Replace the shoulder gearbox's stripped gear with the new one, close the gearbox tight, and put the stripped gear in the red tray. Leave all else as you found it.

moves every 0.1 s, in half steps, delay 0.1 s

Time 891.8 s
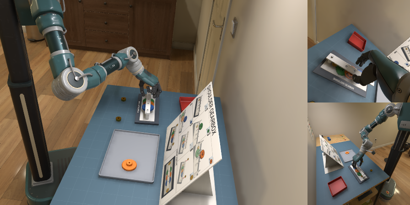C534 R505680524500600500600500497035t515521624i524571625m506572625r490540566l478539560e434629455

Rt500505499i500497499m500497499r500501500l501500499
Rt500498501i500501501m500500501r500500501l500500501
hold
R497508501m500501501
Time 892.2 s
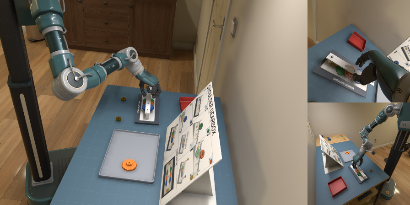C534 R505680524500600500600500497029t515525624i524569625m506570625r490540566l479539560e434629455

R497520501i500501500
R497526501
R497524501
R497516501
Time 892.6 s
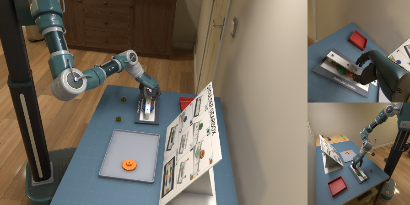C534 R505684524500600500600500497032t515523625i524570626m506570626r490540566l478539560e433630456

R497506501500502500500
hold
R497498501500500500500
hold
Rt500505500i500495500m500496500
Rt500506500i500494500m500495500
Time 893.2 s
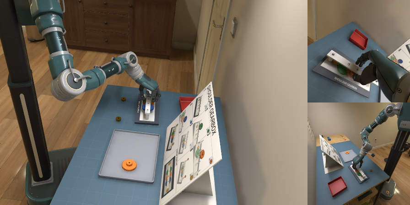C534 R505686524500600500600500497032t515523625i524571626m506570626r490540566l478539560e432631457

Rt500506500i500493500m500494500
Rt500505500i500493500m500494500
Rt500505500i500493500m500494500
Rt500503499i500497499m500499499
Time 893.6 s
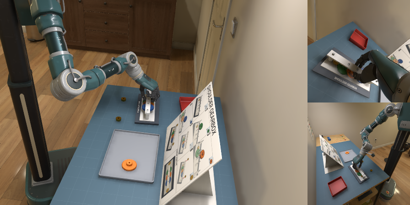C534 R505686524500600500600500497020t515529625i524563626m506564626r490540566l478539560e432631457

Rt501512496i499494497m500496497r500500498l501500498
Rt502520493i498490496m500492496r500500497
Rt502524492i498488496m499489496r500500497l501500497
R499496502t502523492r500500497
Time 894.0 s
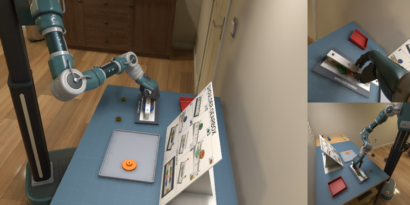C534 R505686524500600500600500497017t515530624i524562626m506563625r490540565l479539559e432631457

R499492502r500500497l500500497
R499488502i498488496r500500497
R497484501m500490495r500500497l500500498
R497484501r500500497l500501498
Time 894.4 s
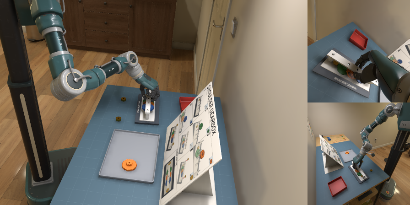C534 R505685524500600500600500497016t515531624i524562626m506562625r490540561l479540555e432630456

R497484501
R497484501r500501498l500501498
R497482501
R497484501
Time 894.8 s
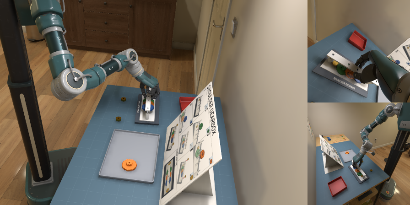C534 R505682524500600500600500497016t515531624i524562626m506562625r490540558l479541553e433630456

R499486502r499501499l500501499
R499490502
hold
Rr500502499l500500499
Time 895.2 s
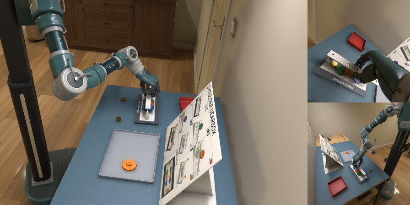C534 R505679524500600500600500497016t515531624i524562626m506562625r490541557l478542552e434629456

hold
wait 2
R482482501e501488487
R462466502
R428468502
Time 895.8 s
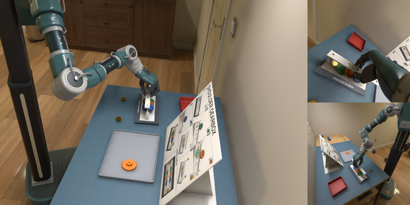C534 R502676524500600500600500497016t515531624i524562626m506562625r490543556l478542551e433627454

R399484503
R382496502
R379500503502500501500
R379502503e448486469
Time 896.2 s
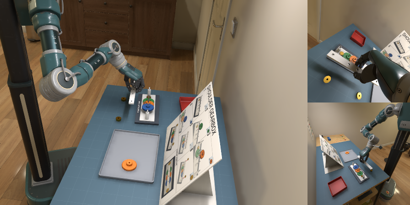C534 R480674524500600501600500497016t515531624i524562626m506562625r490543556l478542551e423626448

R381502504e448486474
R386514502e445492481
R396530504e443496487
R431556503e455504494
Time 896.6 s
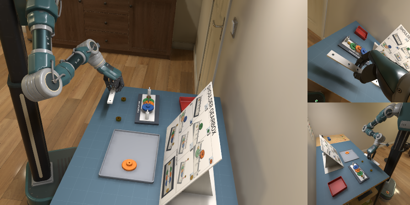C534 R460676524500600501600500497016t515531624i524562626m506562625r490543556l478542551e415624444

R469576502
R493588501
R499582502
R499566502
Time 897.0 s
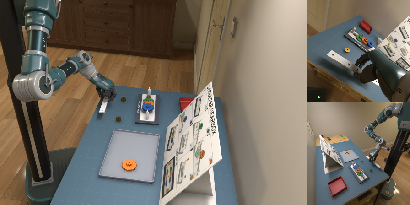C534 R454691525500600501600501497016t515531624i524562626m506562625r490543556l478542551e408627445

R499546502
R499524502
hold
hold
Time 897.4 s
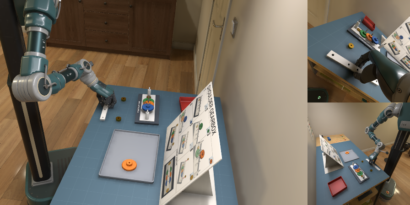C534 R454698525500600501600501497016t515531624i524562625m506562625r490543556l478542551e405629448

Rt502517494i499491497m500493497
Rt501506498i500497499m500498499
Rt500499500i500501500m500501500
Rt500499500i500502500
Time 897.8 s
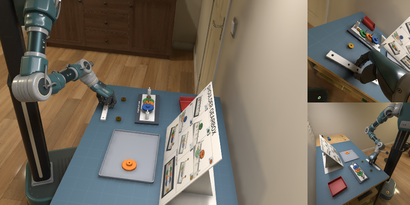C534 R454698525500600501600501497018t515530624i524562625m506563625r490543556l478542551e406629448

Rt500498500i500502500m500502500
R497504501500500500500t500498500i500503500m500502500
Rt500494500i500507500m500506500r500499501l500499501
Rt501491500i500510500m500508500r500499502
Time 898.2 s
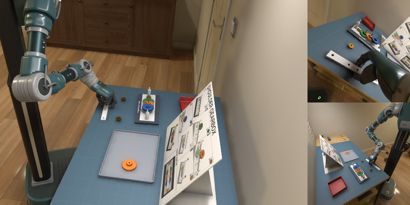C534 R454699525500600502600500497021t514529624i524564625m506565625r490543556l478542551e405629448

R500502500t501490500i500509500m500509500r500498506l501498505
Rt501492501i500507501m500507501r500499504l501499504
R500500500r500498504
R500490500t500503500i500501500m500501500r500499505l501500505
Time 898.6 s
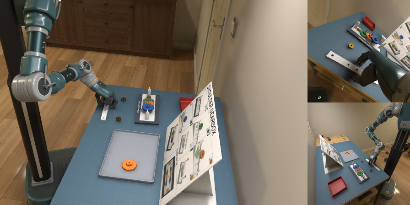C534 R454698525500600502600500497039t515520624i524573625m506574625r490541561l478540555e405629448

R500478500t500514498i499495499m500495499r500500503l501500503e510490491
R501468503t501522495i499490498m500490497r500501499l500500499e513488490
R499468502t502521494i499489498m500490497r500500497l500500497
R499480502t500493502i501502501m500502502r500500502l500499502
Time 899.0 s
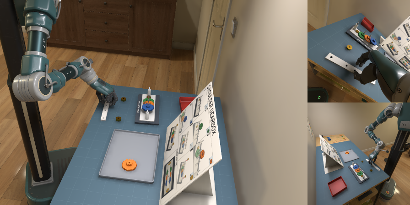C534 R454694525500600502600500497016t516536621i523567624m506567623r490540563l479540557e407628446

R499492502t499483504m500506503r500500502l501499503
R499498502r500500502l500500502
Rt499493501r500500501l500500501
Ri500501500
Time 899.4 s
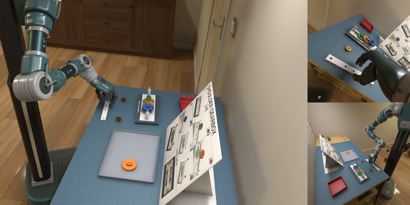C534 R454692525499600502600501497032t515523624i524570625m506571625r490540565l479539559e407627446

hold
hold
R500502500
hold
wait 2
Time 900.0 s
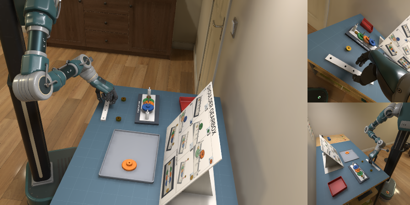C534 R454693524499600501600501497034t515522624i524571625m506571625r490540566l479539560e407627446

Rt500499500i500502500m500499500
Rt500492502i499510502m499491494
Rt500481502i497519502m499476477
Rt500473500i494525500m500476462
Rt500477497i493520497m501486463
Rt500484497i494514496m501495477
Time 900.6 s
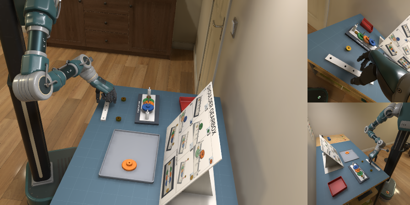C534 R454693524499600501600501497051t515504626i521592628m505548601r490540566l479539560e407627446

Rm500498490
Ri499506498m500499494
Rm500500496
R499486502t500505501i500494501
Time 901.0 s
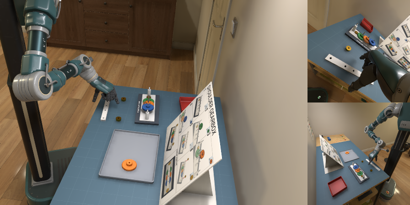C534 R454693524499600501600501497070t515488623i515603625m506543577r490540566l479539560e407627446

R499460502t500510501i500488501
R511436500t500514501i500488501
R530424495t500512497i500493498
R561436489t500511491i500492490
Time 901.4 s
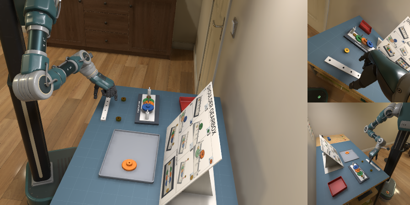C534 R455684524500600502600500497051t515501624i515591626m506543575r490540566l479539560e410625444

R588464483t501513483i501489483e559474488
R606490480i501490485e561476493
R613500478498500499500t500511491i501491492e555480497
R613500478t499504499i499501500
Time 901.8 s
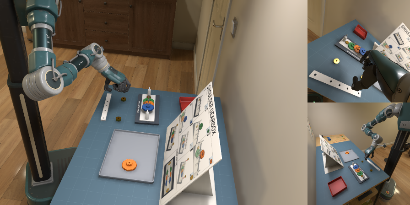C534 R471677521499600501600501497031t516515610i516578610m506543575r490540566l479539560e419622443

R613498478t500505498i500496498m500500498r500500499l500501499
R609504479t501502499i501495499m500500499r500500501l500501500
R602516480t501503499i500498499r500500501
R576530484i500497500m500500501
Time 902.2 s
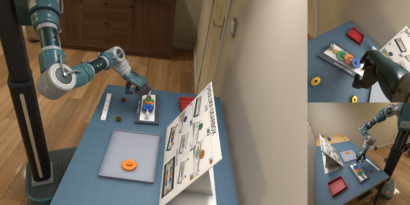C534 R494678516499600501600501497022t516521606i517573608m506543573r490540565l478539559e428620445

R541542491t500502500
R512540498
Rt500503499i501495498m500500499r500500499l501500499
R497506501t500501500i500499500m501500500l501499500
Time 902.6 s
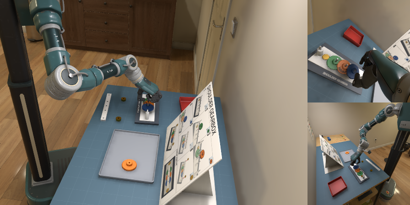C534 R505685514499600501600501497018t517523606i517570608m506543574r490540566l478540559e431623448

Rm500500501
Rt500499501m500500501
Rt500499500i500501500
hold
R495498502
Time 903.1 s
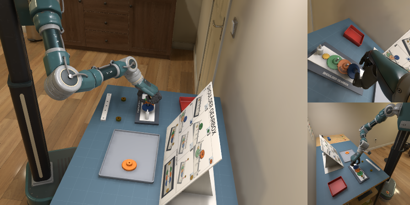C534 R505686514500600501600500497017t517524607i517569608m506543575r490540566l479539559e431624449

R495496502
hold
hold
hold
